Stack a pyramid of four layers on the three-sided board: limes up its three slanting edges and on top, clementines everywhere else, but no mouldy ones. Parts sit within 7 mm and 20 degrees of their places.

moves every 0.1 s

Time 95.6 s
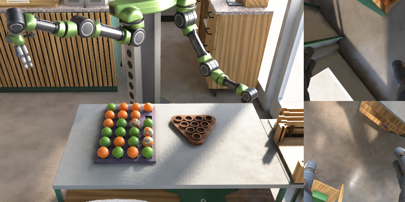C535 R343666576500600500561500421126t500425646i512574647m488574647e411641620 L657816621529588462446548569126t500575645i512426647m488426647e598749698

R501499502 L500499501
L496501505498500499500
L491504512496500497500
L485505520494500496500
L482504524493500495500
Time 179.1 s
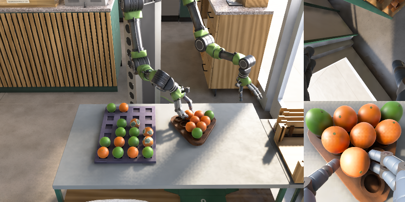C535 R546735557544576452438487423048t500467646i512532647m488533647e482715649 L652764629535582455450557565126t500575645i512426647m488426647e588708711

R477479512502514501500t500493500i500507500m500507500
R464478516503519502500i500505500m500505500
R452479518503521502500
R443482519503522502500
R438485519503522502500
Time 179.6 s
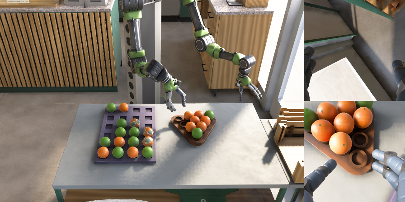C535 R531728563530578446422488439061t500460646i512538647m488538647e478718657 L651764629535582455450557565126t500575645i512426647m488426647e588708711

R436488519503522502500
R435490519503522502500
R434492519504522502500
R434493518504522502500
R434495518504522502500
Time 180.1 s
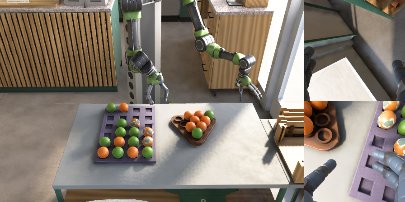C535 R508724569514581443409488461061t500460646i512538647m488538647e473721669 L651764629535582455450557565126t500575645i512426647m488426647e588708711

R434496518503522502500
R434497518503522502500
R435498518503522502500
R438500517504522503500
R442501516504522503500
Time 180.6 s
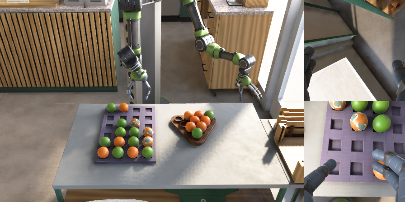C535 R481723576495584446401488489061t500460646i512538647m488538647e471721677 L651764629535582455450557565126t500575645i512426647m488426647e588708711

R451504514503520502500
R461506511502517502500
R475505508
R487502505501506501500
hold
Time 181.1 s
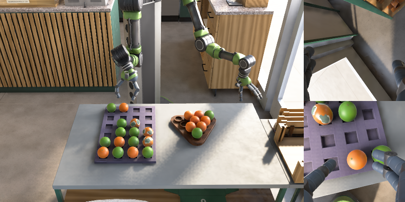C535 R464725581481586452402485512061t500460646i512538647m488538647e471722681 L651764629535582455450557565126t500575645i512426647m488426647e588708710

R498500501
hold
hold
hold
R498512501
R496525500
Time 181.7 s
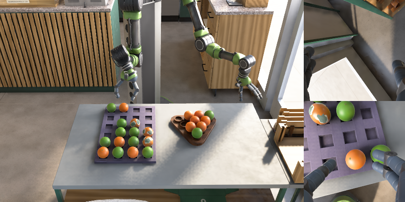C535 R464726581481586452402485513061t500460646i512538647m488538647e471722681 L651764629535582455450557565126t500575645i512426647m488426647e588708710

R494533501
R494532501499500500500
R496525501
R497517501
hold
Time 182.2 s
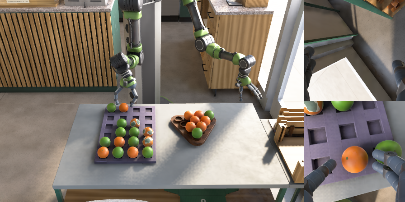C535 R462737581481585452402485513061t500460646i512538647m488538647e473721687 L651764629535582455450557565126t500575645i512426647m488426647e588708710

hold
hold
hold
Rt500504500i500496500m500496500
Rt500505500i500495500m500495500
Rt500505500i500495500m500495500
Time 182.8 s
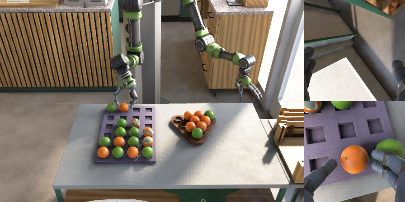C535 R462738581481585452402485513056t500463646i512536647m488536647e473721688 L651764629535582455450557565126t500575645i512426647m488426647e588708710

Rt500505500i500495500m500495500
Rt500505500i500495500m500495500
Rt500505500i500495500m500495500
Rt500505500i500495500m500494500
Rt500502500i500495500m500494500
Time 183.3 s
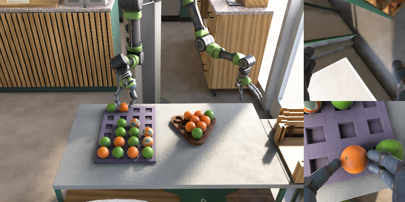C535 R462738581481585452402485513044t500469646i512530647m488530647e473721688 L651764629535582455450557565126t500575645i512426647m488426647e588708710

Rt500500499i500495500m500499500
Rt500504499i500498499m500498499
Rt500508498i500497499m500495498
Ri500497499
R501498501i500496499
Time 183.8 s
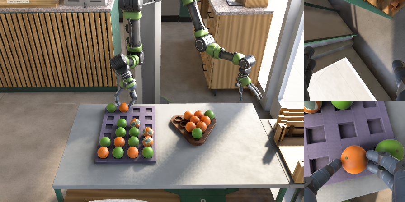C535 R462738581481585452402485513041t500471645i512528647m488528646e473721688 L651764629535582455450557565126t500575645i512426647m488426647e588708710

R504490499500501499500i500495499m500495499
R509481497501502497500m500494499
R520475491502504494500
R532472485502506491500
R546474479503508488500
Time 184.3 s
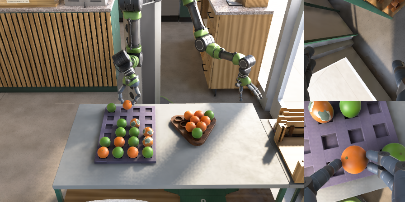C535 R468731578484587454402491517040t500471645i512528646m488528646e471722683 L651764629535582455450557565126t500575645i512426647m488426647e588708710

R556476475503509487500
R562480473503509486500
R564483472503509486500
R566485471503509486500
R566487471503509486500
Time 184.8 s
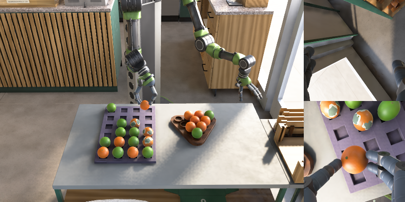C535 R493724566495591460405508530040t500471645i512527646m488528646e472721668 L651764629535582455450557565126t500575645i512426647m488426647e588708710

R567488471503509486500
R566489471503509486500
R566491471503509486500
R566492471503509486500
R563495472503509486500
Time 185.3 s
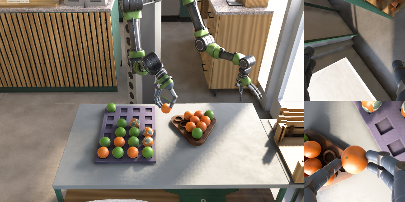C535 R520721554507593464412523542040t500471645i512527646m488528646e478717654 L651764629535582455450557565126t500575645i512426647m488426647e588708711

R558498474503509487500
R549502479503508488500
R539504483502506490500
R525504490501504493500
R512502495
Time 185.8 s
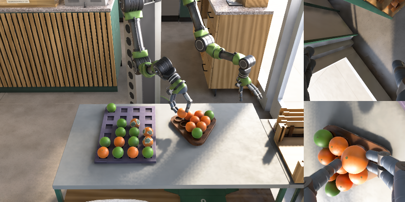C535 R537722546517593467421533551040t500471645i512527646m488528646e485714646 L652764629535582455450557565126t500575645i512426647m488426647e588708711

hold
hold
hold
R502512500
R504524499
R506531499
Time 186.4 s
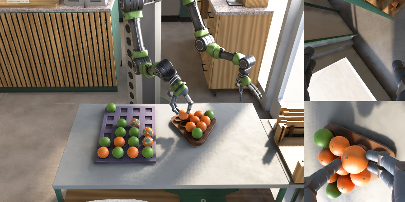C535 R538725546517593467421533551040t500471645i512527646m488528646e485714647 L651764629535582455450557565126t500575645i512426647m488426647e588708711

R505529499499501500500
R504522500
R502515501
hold
R501502501500500499500
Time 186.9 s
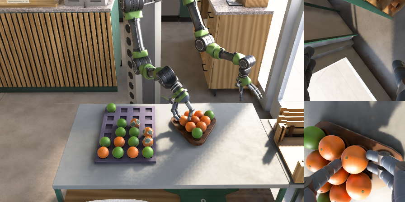C535 R540734545517592466421534552040t500471645i512527646m488528646e484715649 L652764629535582455450557565126t500575645i512426647m488426647e588708711

R500500501
R500499501
R500499501500500500500
hold
Rt500505499i500496499m500496499
R499498501t500502500i500499500m500499500
R498496502t500499500i500501500m500501500
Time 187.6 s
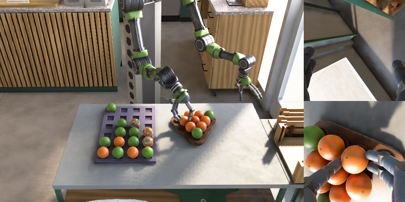C535 R540734545517592466422534552040t500471645i512528646m488528647e484715649 L651764629535582455450557565126t500575645i512426647m488426647e588708711

R496493503t500498500i500502500m500502500
R493489505500500501500t500496500i500504500m500503500
R484485509499498503500t500494500i500507500m500506500
R474481513498497505500
R461480518497496507500
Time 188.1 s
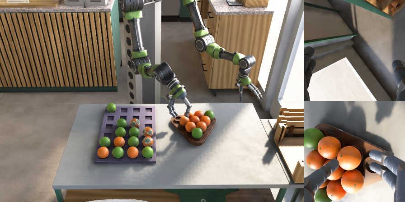C535 R534729548515592465419532550052t500465645i512534647m488534647e483716650 L652764629535582455450557565126t500575645i512426647m488426647e588708711

R449482522497496508500t500498500m500502500
R441485524497496509500
R436489524498496509500
R434492524498496509500
R433494524498496509500
